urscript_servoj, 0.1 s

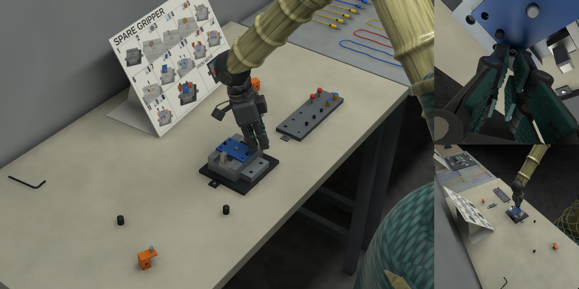R joints 139 10 0 103 -25 -51 -25, 692 -337 86, -23 -18 -96, 62 -78 0, 8. Torso joints 612. Base. Camera -110 747 1164, 51 -59 -63, -75 -66 0
servoj([2.4269, 0.1730, 0.0068, 1.7989, -0.4398, -0.8965, -0.4436])
rq_move(236)
set_torso([0.612])
set_base([0.000, 0.000, 0.0000])

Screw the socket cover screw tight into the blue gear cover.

servoj([2.4261, 0.1716, 0.0044, 1.7975, -0.4309, -0.8992, -0.4322])
rq_move(255)
